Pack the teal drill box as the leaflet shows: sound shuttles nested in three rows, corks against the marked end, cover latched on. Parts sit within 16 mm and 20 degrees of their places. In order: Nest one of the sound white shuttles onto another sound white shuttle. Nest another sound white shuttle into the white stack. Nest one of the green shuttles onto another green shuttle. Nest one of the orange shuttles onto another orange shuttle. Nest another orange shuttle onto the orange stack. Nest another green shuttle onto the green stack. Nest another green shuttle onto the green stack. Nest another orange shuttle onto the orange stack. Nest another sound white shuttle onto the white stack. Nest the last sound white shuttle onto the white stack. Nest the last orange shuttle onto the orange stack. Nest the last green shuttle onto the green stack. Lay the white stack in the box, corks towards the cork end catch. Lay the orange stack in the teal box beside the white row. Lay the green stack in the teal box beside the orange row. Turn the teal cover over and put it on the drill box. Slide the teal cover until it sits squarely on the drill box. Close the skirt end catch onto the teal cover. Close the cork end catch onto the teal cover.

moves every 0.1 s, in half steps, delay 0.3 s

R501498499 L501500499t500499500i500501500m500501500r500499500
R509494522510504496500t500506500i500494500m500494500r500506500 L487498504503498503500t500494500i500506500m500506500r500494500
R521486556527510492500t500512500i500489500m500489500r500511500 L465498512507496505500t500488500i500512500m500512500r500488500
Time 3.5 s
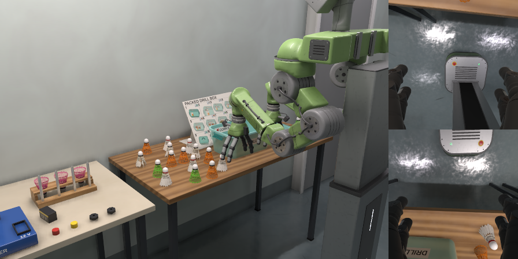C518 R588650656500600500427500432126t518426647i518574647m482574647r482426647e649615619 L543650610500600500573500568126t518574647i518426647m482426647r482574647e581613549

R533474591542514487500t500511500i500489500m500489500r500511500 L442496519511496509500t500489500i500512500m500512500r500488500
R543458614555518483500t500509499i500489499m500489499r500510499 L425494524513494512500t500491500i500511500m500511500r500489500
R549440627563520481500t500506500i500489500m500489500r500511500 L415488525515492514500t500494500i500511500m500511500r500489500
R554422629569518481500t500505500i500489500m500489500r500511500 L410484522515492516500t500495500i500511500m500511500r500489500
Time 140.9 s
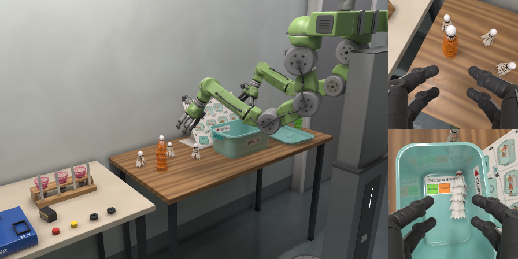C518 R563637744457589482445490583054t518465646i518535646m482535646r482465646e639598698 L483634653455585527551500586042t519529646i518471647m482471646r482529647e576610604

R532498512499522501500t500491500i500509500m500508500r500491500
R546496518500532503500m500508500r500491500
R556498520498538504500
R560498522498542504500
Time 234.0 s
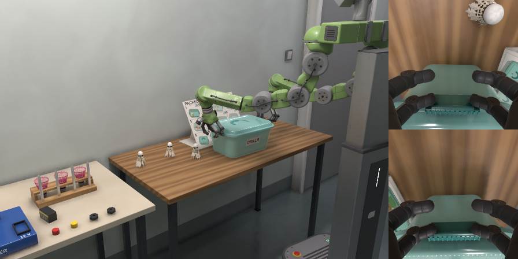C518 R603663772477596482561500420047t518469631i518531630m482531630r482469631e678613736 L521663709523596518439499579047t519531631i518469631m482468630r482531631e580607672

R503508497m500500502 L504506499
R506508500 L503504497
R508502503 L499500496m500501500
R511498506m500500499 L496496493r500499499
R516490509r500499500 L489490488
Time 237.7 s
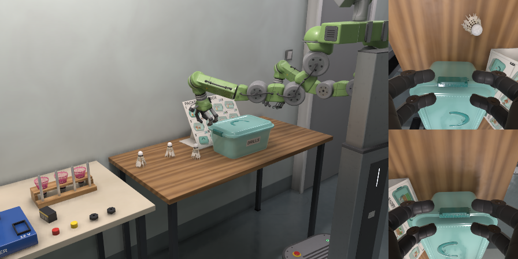C518 R611644779477596483561500420047t518469631i518531630m482532631r482468631e680606740 L512644703523596518439500580047t519531631i518469631m482469631r482532630e572594671

done
